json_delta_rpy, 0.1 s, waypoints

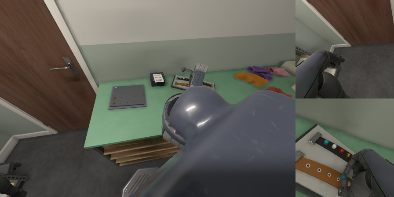R 237 -806 45, 0 0 -100, 32 -95 0, 2, tips 17 35 106, 19 58 108, 6 45 62, -10 43 55, -22 42 51. L 441 219 150, 0 0 -100, -100 0 0, 96, tips 15 12 123, 21 -106 124, 4 -106 125, -13 -107 122, -28 -104 102. Base. Head -50 48. Camera 83 -61 598, 43 -51 -75, -76 -65 0

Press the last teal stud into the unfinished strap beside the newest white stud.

{"right": {"position": {"x": 0.4, "y": -0.4, "z": -12.3}, "grip": 0.00, "thumb": {"thumb_x": 1.3, "thumb_y": 6.0, "thumb_z": -3.3}, "index": {"index_x": 1.0, "index_y": -5.6, "index_z": -3.3}, "middle": {"middle_x": 0.0, "middle_y": -1.3, "middle_z": 0.9}, "ring": {"ring_x": -0.3, "ring_y": -0.6, "ring_z": 0.1}, "little": {"little_x": 0.8, "little_y": -1.2, "little_z": 1.4}}, "left": {"position": {"x": 0.2, "y": 0.7, "z": -0.2}, "rotation": {"roll": -0.1, "pitch": -0.1, "yaw": 0.0}}, "base": {"forward": -0.1, "left": 0.0, "turn_left": 0.0}, "head": {"pan": 0.1, "tilt": 0.0}}
